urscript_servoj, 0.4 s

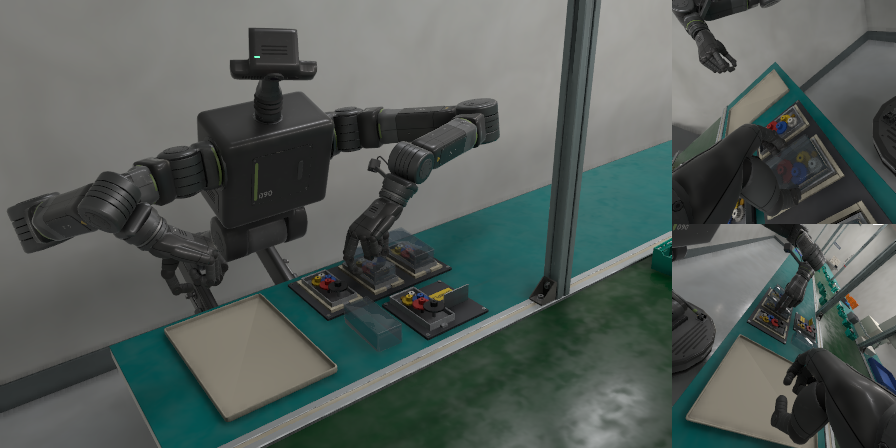R joints 114 72 -74 91 124 -90 -54, 498 -345 121, 0 0 -100, 17 98 0, 7, tips 18 31 107, 18 63 108, 6 43 74, -10 40 66, -21 39 60. L joints 117 38 -93 111 108 -53 -21, 469 17 36, 2 -1 -100, -1 100 -1, 46, tips 15 -14 124, 24 -75 125, 6 -75 124, -10 -43 56, -22 -42 51. Torso joints 90. Base. Camera 1400 -604 661, -78 46 -43, 54 84 -7
servoj([1.9868, 1.2497, -1.2906, 1.5880, 2.1560, -1.5705, -0.9440]) # right
rq_move(237) # right
set_thumb([0.018, 0.031, 0.107]) # right
set_index([0.018, 0.063, 0.108]) # right
set_middle([0.006, 0.043, 0.074]) # right
set_ring([-0.010, 0.040, 0.066]) # right
set_little([-0.021, 0.039, 0.060]) # right
servoj([2.0435, 0.6557, -1.6257, 1.9302, 1.8857, -0.9311, -0.3667]) # left
rq_move(134) # left
set_thumb([0.015, -0.014, 0.124]) # left
set_index([0.024, -0.075, 0.125]) # left
set_middle([0.006, -0.075, 0.124]) # left
set_ring([-0.010, -0.043, 0.056]) # left
set_little([-0.022, -0.042, 0.051]) # left
set_torso([0.090])
set_base([0.000, 0.000, 0.0000])

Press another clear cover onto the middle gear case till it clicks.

servoj([1.9937, 1.2497, -1.2869, 1.5895, 2.1568, -1.5755, -0.9385]) # right
rq_move(238) # right
set_index([0.017, 0.062, 0.108]) # right
set_ring([-0.010, 0.040, 0.065]) # right
servoj([2.0463, 0.6571, -1.6200, 1.9328, 1.8902, -0.9489, -0.3615]) # left
rq_move(172) # left
set_thumb([0.018, -0.053, 0.113]) # left
set_index([0.022, -0.057, 0.121]) # left
set_middle([0.005, -0.058, 0.119]) # left
set_torso([0.089])
set_base([0.000, 0.000, -0.0001])
